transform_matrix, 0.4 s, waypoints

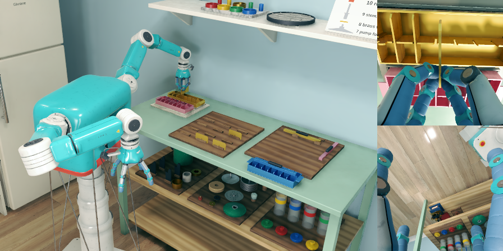R 390 -315 206, 0 0 -100, 0 100 0, 126, tips 0 -73 123, 72 0 123, 0 72 123, -72 0 123. L 144 781 101, 0 0 -100, 87 50 0, 0, tips 0 7 122, 7 0 122, 0 -7 123, -7 0 122. Base. Camera 989 -1382 1006, -31 84 -44, 93 36 2
right matrix: -1.000 -0.002 0.000 0.390 -0.002 1.000 0.001 -0.315 0.000 0.001 -1.000 0.206; gripper: 0.126; thumb: 0.000 -0.073 0.123; index: 0.072 0.000 0.123; middle: 0.000 0.072 0.123; ring: -0.072 0.000 0.123
left matrix: -0.497 0.868 -0.004 0.144 0.868 0.497 0.004 0.781 0.006 -0.002 -1.000 0.101; gripper: 0.000; thumb: 0.000 0.007 0.122; index: 0.007 0.000 0.122; middle: 0.000 -0.007 0.123; ring: -0.007 0.000 0.122
base: 0.000 0.000 0.000

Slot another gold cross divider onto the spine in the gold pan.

right matrix: -1.000 -0.001 -0.001 0.391 -0.001 1.000 0.000 -0.315 0.001 0.000 -1.000 0.206
left matrix: -0.488 0.873 -0.005 0.137 0.873 0.488 0.003 0.785 0.005 -0.003 -1.000 0.091; thumb: 0.000 -0.014 0.107; index: -0.021 0.000 0.099; middle: 0.000 0.022 0.098; ring: 0.020 0.000 0.099
